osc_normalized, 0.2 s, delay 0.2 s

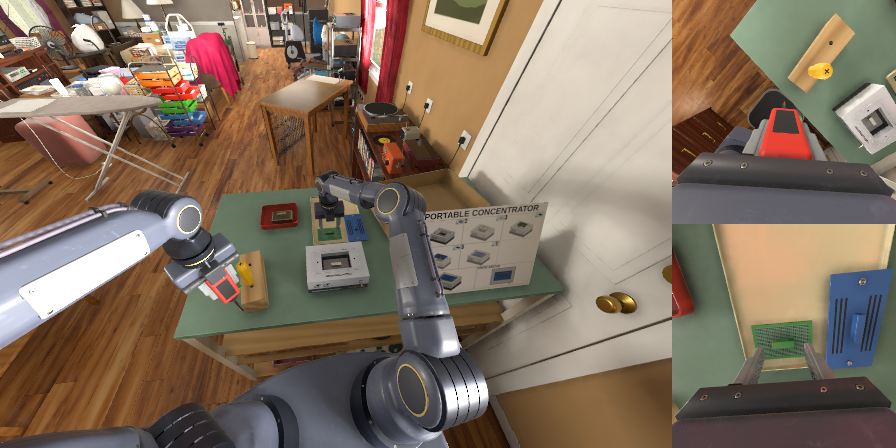R 641 -134 52, -1 0 -100, -12 -99 0, 57. L 331 176 275, 0 0 -100, 57 -82 0, 42. Base. Camera 42 -10 738, 65 -17 -74, -24 -97 0

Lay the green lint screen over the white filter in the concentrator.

[0.000, 0.007, -0.072, 0.004, -0.010, 0.007, -0.03, 0.000, 0.000, 0.000, 0.000, 0.000, 0.000, 0.48, 0.000, 0.000, 0.000]
